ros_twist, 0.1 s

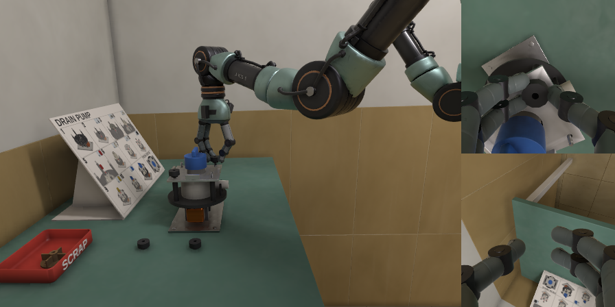R 506 -232 311, 54 0 -84, -68 58 -44, 24, tips 0 -21 145, 12 20 146, -12 20 146. L 586 235 150, 0 0 -100, -98 -21 0, 16, tips 0 16 145, 12 -16 147, -12 -17 147. Base. Camera -8 730 349, 71 -66 -24, -68 -73 -3

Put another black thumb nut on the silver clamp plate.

right_twist: {linear: {x: 0.000, y: 0.000, z: 0.000}, angular: {x: 0.00, y: 0.00, z: 0.00}}
right_gripper: {position: 0.024}
right_thumb: {thumb_x: 0.000, thumb_y: 0.000, thumb_z: 0.000}
right_index: {index_x: 0.000, index_y: 0.000, index_z: 0.000}
right_middle: {middle_x: 0.000, middle_y: 0.000, middle_z: 0.000}
left_twist: {linear: {x: 0.003, y: 0.008, z: -0.024}, angular: {x: 0.03, y: -0.01, z: -0.92}}
left_gripper: {position: 0.001}
left_thumb: {thumb_x: 0.000, thumb_y: 0.000, thumb_z: 0.000}
left_index: {index_x: 0.000, index_y: 0.000, index_z: 0.000}
left_middle: {middle_x: 0.000, middle_y: 0.000, middle_z: 0.000}
cmd_vel: {linear: {x: 0.000, y: 0.000}, angular: {z: 0.00}}
